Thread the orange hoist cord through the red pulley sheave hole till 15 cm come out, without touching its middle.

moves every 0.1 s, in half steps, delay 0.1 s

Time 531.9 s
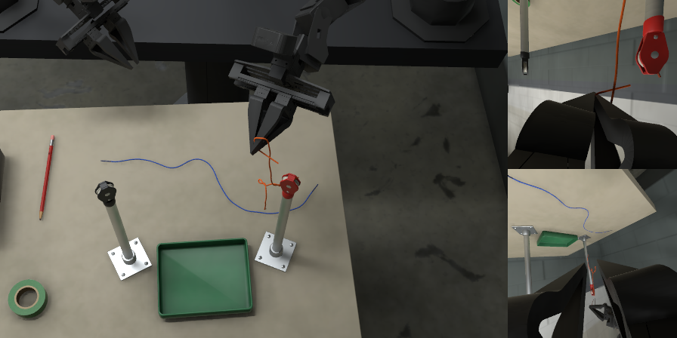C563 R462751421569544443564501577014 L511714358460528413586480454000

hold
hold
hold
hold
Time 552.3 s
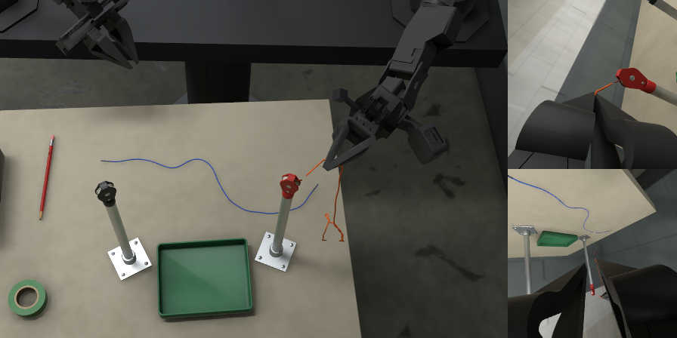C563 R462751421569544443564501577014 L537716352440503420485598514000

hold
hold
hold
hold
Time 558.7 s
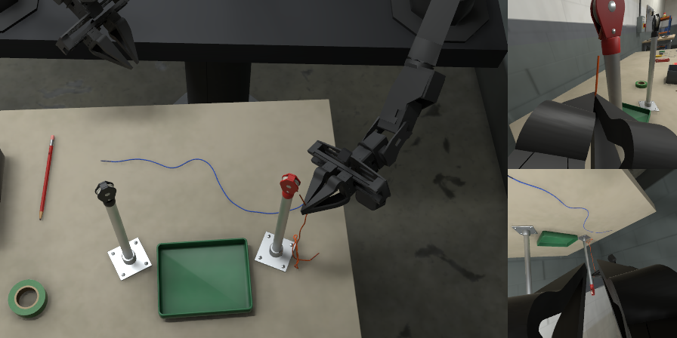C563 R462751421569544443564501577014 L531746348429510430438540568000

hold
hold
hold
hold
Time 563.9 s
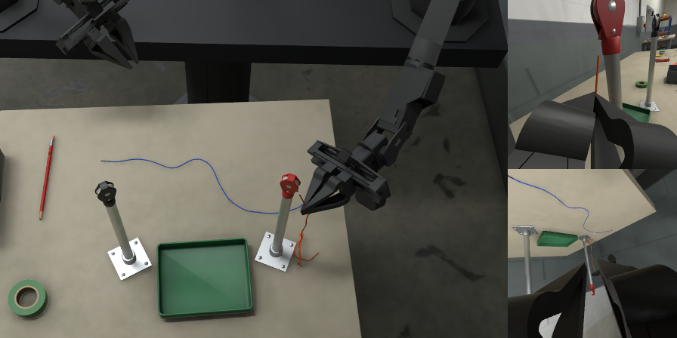C563 R462751421569544443564501577014 L531746348429510430438540568000

hold
hold
hold
hold
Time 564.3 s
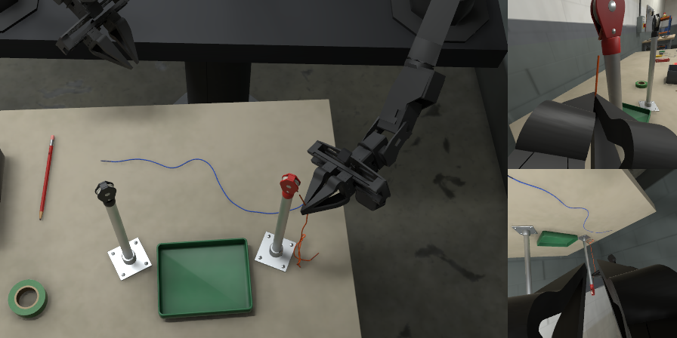C563 R462751421569544443564501577014 L531746348429510430438540568000

hold
hold
hold
hold
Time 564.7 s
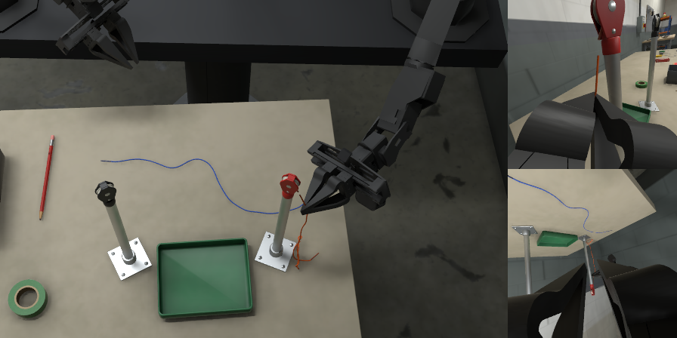C563 R462751421569544443564501577014 L531746348429510430438540568000

hold
hold
hold
hold
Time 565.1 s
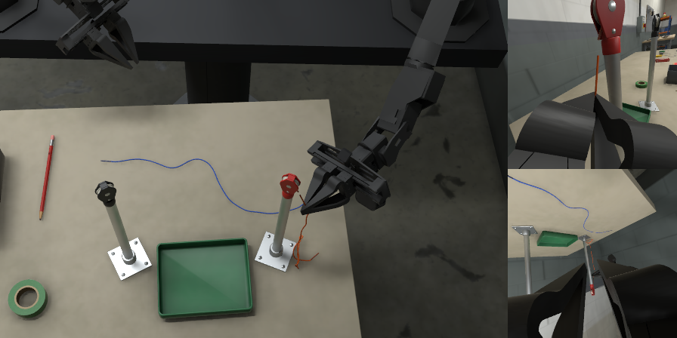C563 R462751421569544443564501577014 L531746348429510430438540568000

hold
hold
hold
hold
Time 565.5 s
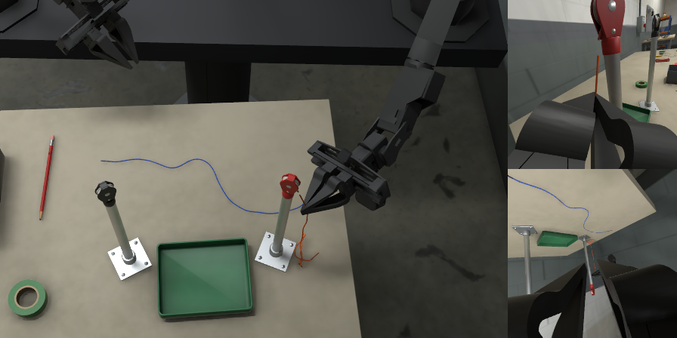C563 R462751421569544443564501577014 L531746348429510430438540568000

hold
hold
hold
hold
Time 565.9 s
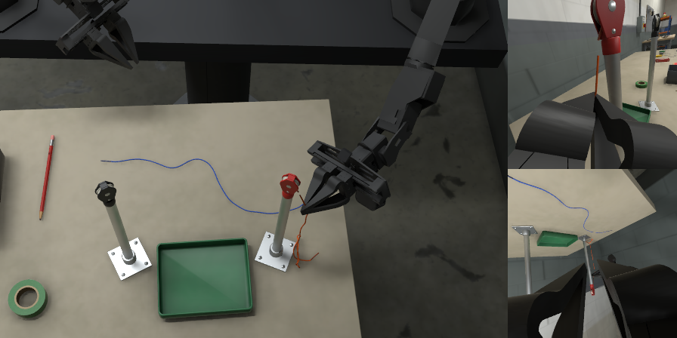C563 R462751421569544443564501577014 L531746348429510430438540568000

hold
hold
hold
hold
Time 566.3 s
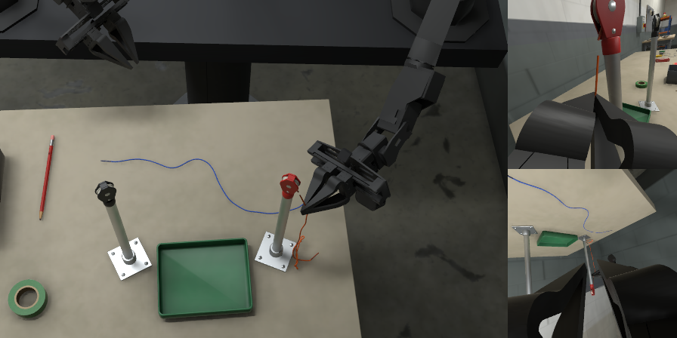C563 R462751421569544443564501577014 L531746348429510430438540568000

hold
hold
hold
hold
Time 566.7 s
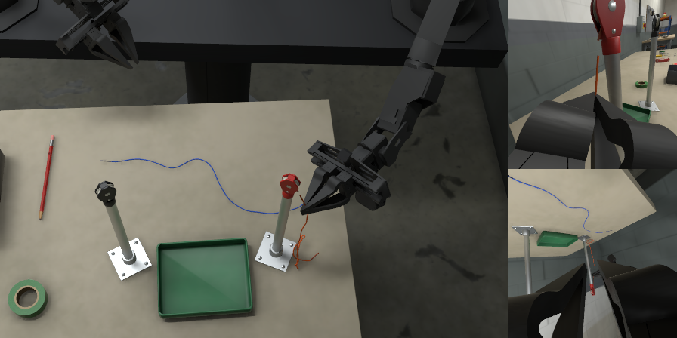C563 R462751421569544443564501577014 L531746348429510430438540568000

hold
hold
hold
hold
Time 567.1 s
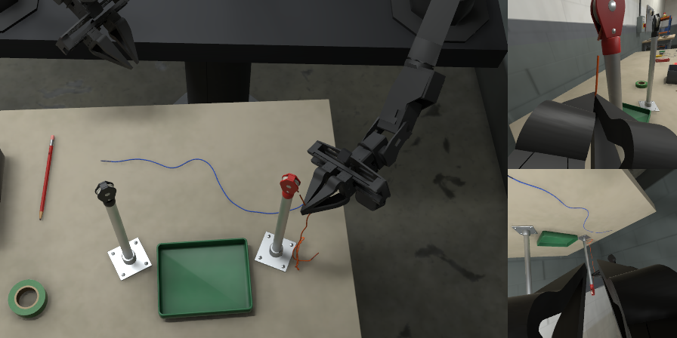C563 R462751421569544443564501577014 L531746348429510430438540568000

hold
L509484495494498496500
L512474494487498493500
L516460492479496486500
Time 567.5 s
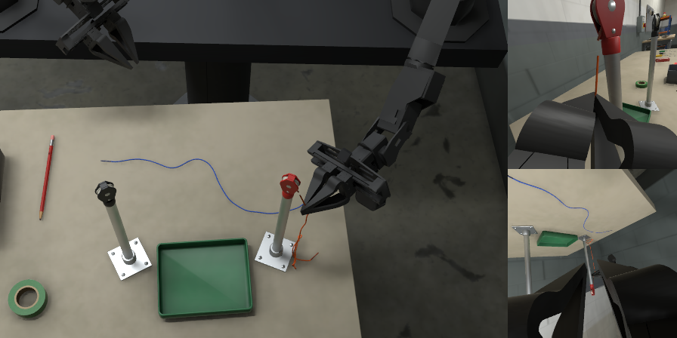C563 R462751421569544443564501577014 L531746348429510430439542567000

L521446492476496483500
L523430493472494481500
L526418494469494480500
L528414493468494481500
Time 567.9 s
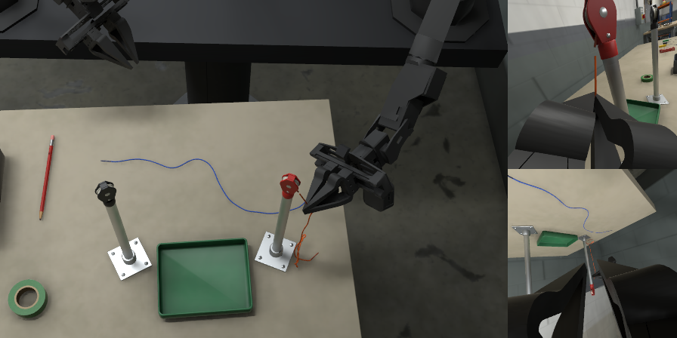C563 R462751421569544443564501577014 L533743348431510428444556561000

L527412495468494481500
L525412496469494482500
L523410497469494482500
L522412500469494482500
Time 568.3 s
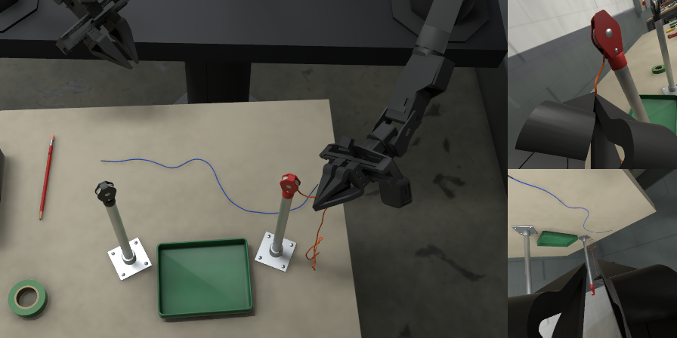C563 R462751421569544443564501577014 L536737347434509425451571551000

L523412502469494482500
L521410503469494482500
L519412502470494481500
L515414503470492481500
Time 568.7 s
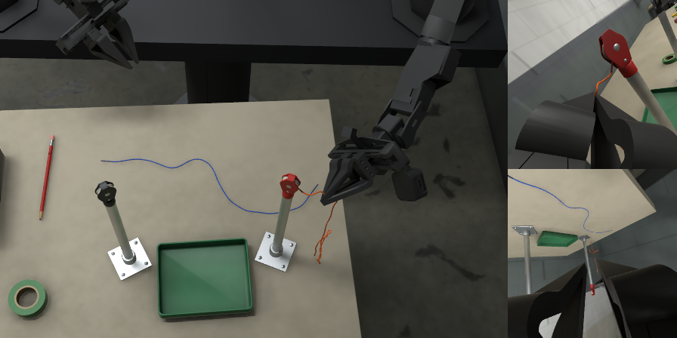C563 R462751421569544443564501577014 L538731346437507423460583540000

L513412504470494481500
L508408507469494482500
L503406510469496482500
L497406513469496482500
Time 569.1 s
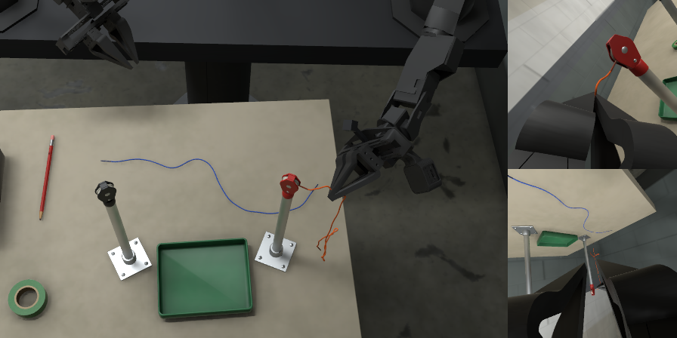C563 R462751421569544443564501577014 L540726346440505420471591528000

L493406513469498484500
L491408513472498485500
L493412513474500489500
L495420512478500493500
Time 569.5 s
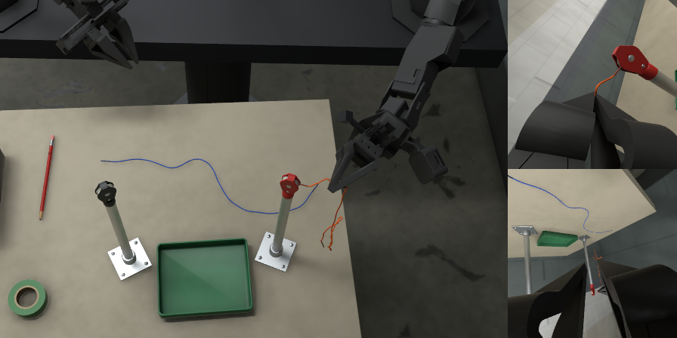C563 R462751421569544443564501577014 L539721347441504419482597518000

L498428510483500497500
L500434509
L500436509487500502500
L500438509
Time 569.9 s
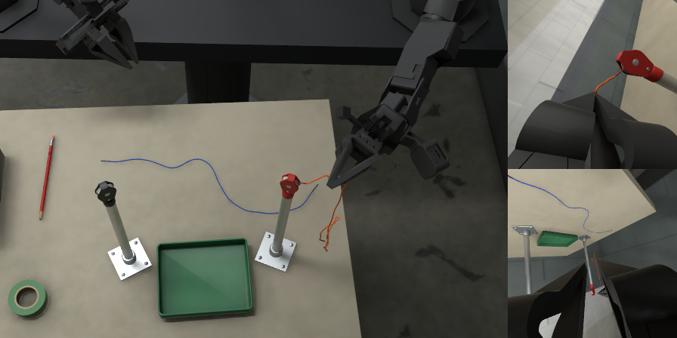C563 R462751421569544443564501577014 L539719347442503419484598515000

hold
hold
hold
hold
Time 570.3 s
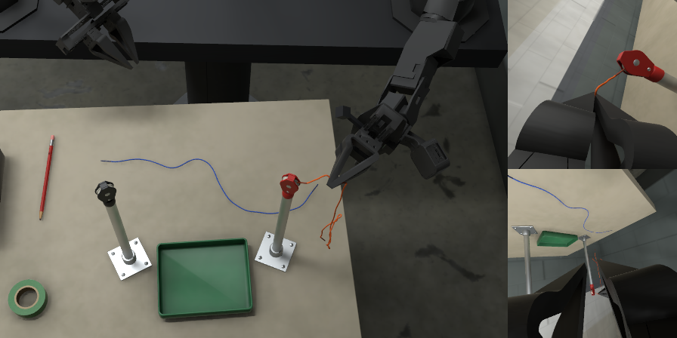C563 R462751421569544443564501577014 L539719347442503419485598515000

hold
hold
hold
hold
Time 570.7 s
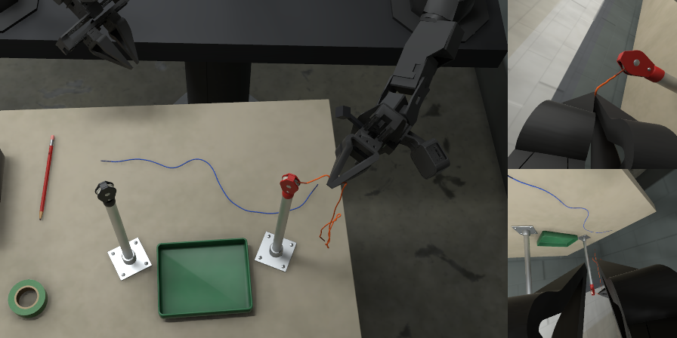C563 R462751421569544443564501577014 L539719347442503419485598515000

hold
hold
hold
hold
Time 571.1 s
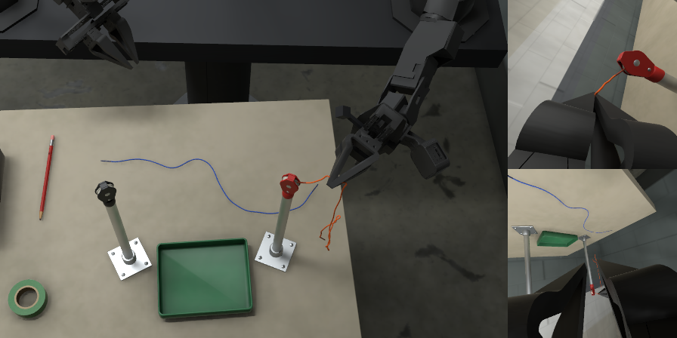C563 R462751421569544443564501577014 L538719347442503419485598515000

hold
hold
hold
hold
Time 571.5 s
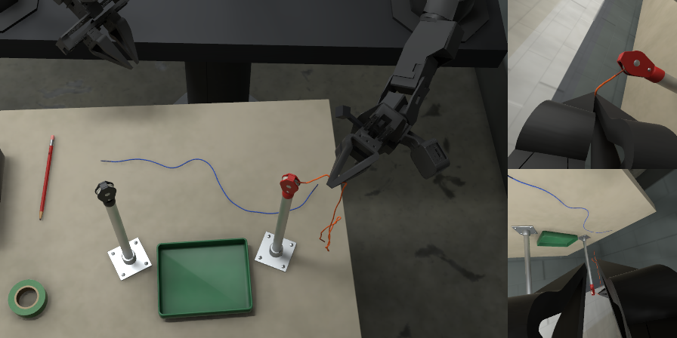C563 R462751421569544443564501577014 L538719347442503419485598515000

hold
hold
hold
hold
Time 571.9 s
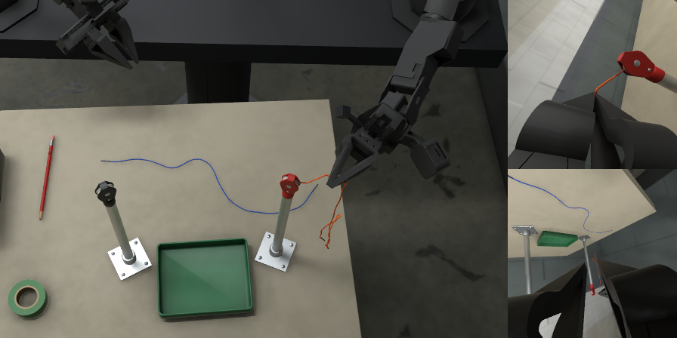C563 R462751421569544443564501577014 L538719347442503419485598515000

hold
hold
hold
hold
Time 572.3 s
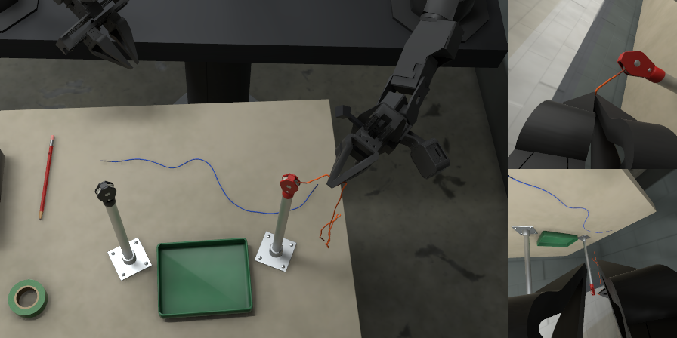C563 R462751421569544443564501577014 L538719347442503419485598515000

hold
hold
hold
hold
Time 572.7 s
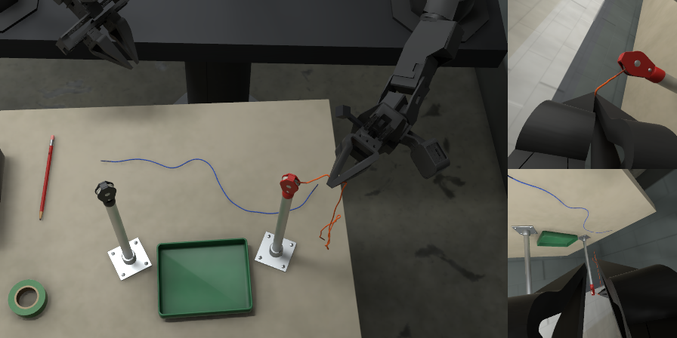C563 R462751421569544443564501577014 L538719347442503419485598515000

hold
hold
hold
hold
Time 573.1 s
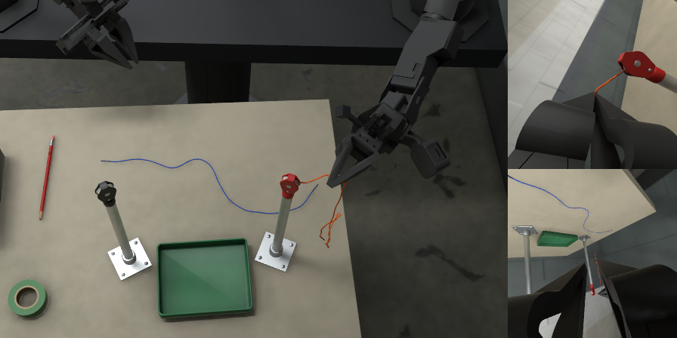C563 R462751421569544443564501577014 L538718347442503419485598514000

hold
hold
hold
hold
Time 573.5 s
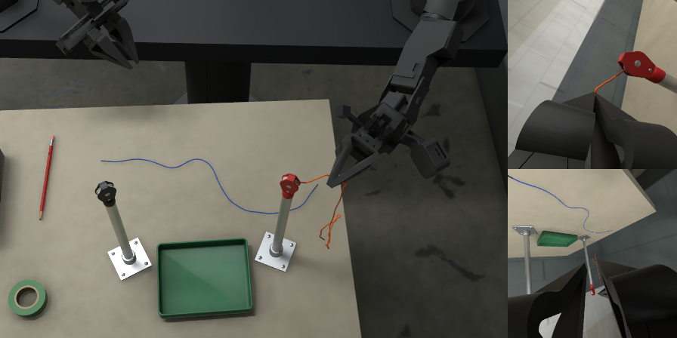C563 R462751421569544443564501577014 L538718347442503419485598514000

hold
hold
hold
hold
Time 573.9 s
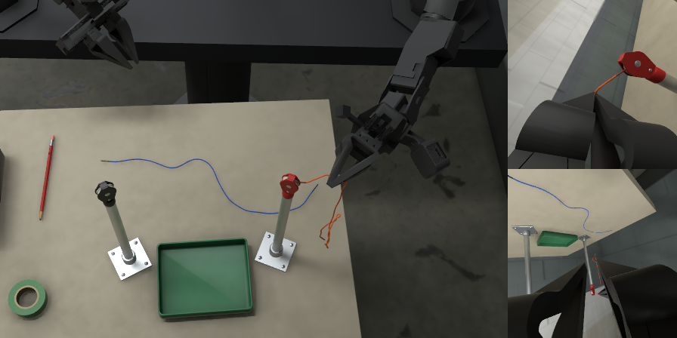C563 R462751421569544443564501577014 L538718347442503419484598514000

hold
hold
hold
L502446508
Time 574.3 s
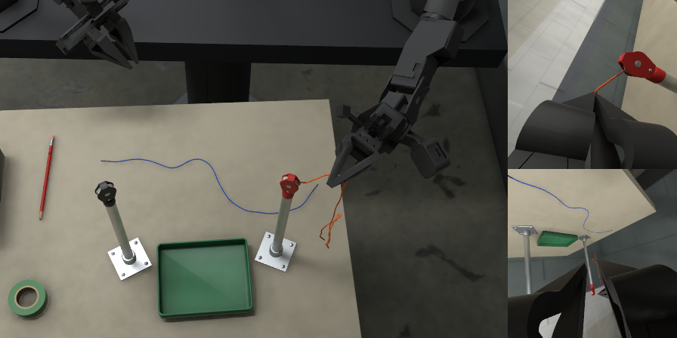C563 R462751421569544443564501577014 L538718347442503419484598514000

L504456507496500509500
L505466504501502515500
L507482501509502522500
L513498498514502527500
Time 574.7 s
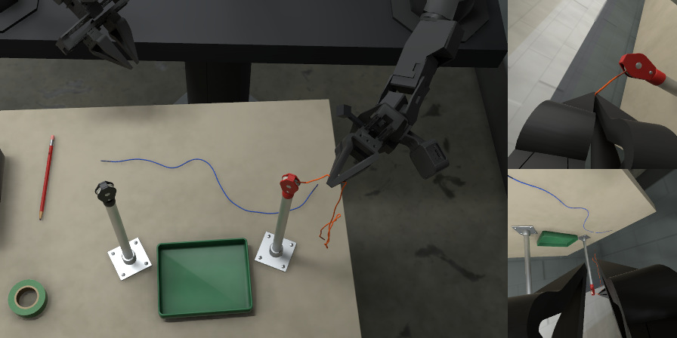C563 R462751421569544443564501577014 L538718347441502419479596518000

L514518493519502528500
L512534492523504528500
L506540490525504528500
L499540494525504528500
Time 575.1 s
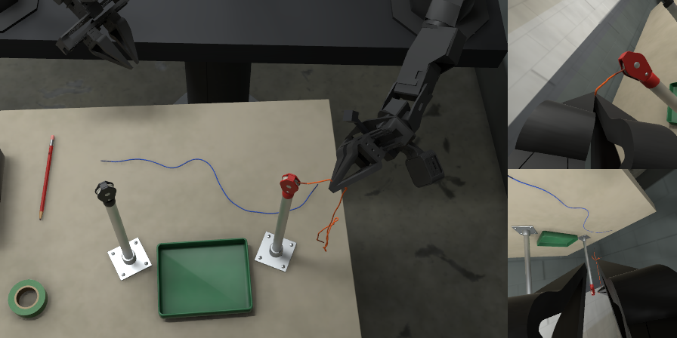C563 R462751421569544443564501577014 L540724346439504421464588532000

L494538496523504527500
L493534499523506528500
L491534500523506528500
L491536500525504528500
